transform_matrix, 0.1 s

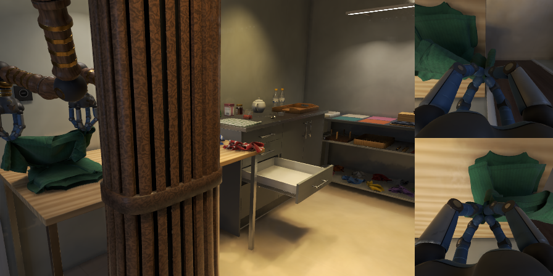R 644 -73 1040, 0 0 -100, 70 72 0, 12, tips 0 -16 174, 12 0 172, -1 15 173, -13 0 172. L 676 241 1038, 0 1 -100, -71 70 0, 7, tips 0 14 174, 12 1 173, 0 -13 173, -13 0 173. Base. Camera -809 517 1319, 69 -69 -22, -71 -70 0
right matrix: -0.715 0.699 0.001 0.644 0.699 0.715 0.001 -0.073 0.000 0.001 -1.000 1.040; gripper: 0.012; thumb: 0.000 -0.016 0.174; index: 0.012 0.000 0.172; middle: -0.001 0.015 0.173; ring: -0.013 0.000 0.172
left matrix: -0.701 -0.713 0.002 0.676 -0.713 0.701 0.005 0.241 -0.005 0.003 -1.000 1.038; gripper: 0.007; thumb: 0.000 0.014 0.174; index: 0.012 0.001 0.173; middle: 0.000 -0.013 0.173; ring: -0.013 0.000 0.173
base: 0.000 0.000 0.000

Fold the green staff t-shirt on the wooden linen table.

right matrix: -0.715 0.699 0.002 0.644 0.699 0.715 0.001 -0.073 -0.001 0.002 -1.000 1.041; gripper: 0.000; thumb: 0.000 0.004 0.160; index: -0.017 0.000 0.150; middle: 0.000 -0.014 0.151; ring: 0.015 0.000 0.150
left matrix: -0.700 -0.714 0.002 0.676 -0.714 0.700 0.006 0.241 -0.006 0.002 -1.000 1.039; gripper: 0.000; thumb: 0.000 -0.007 0.159; index: -0.018 0.000 0.148; middle: 0.000 0.018 0.148; ring: 0.018 0.000 0.148
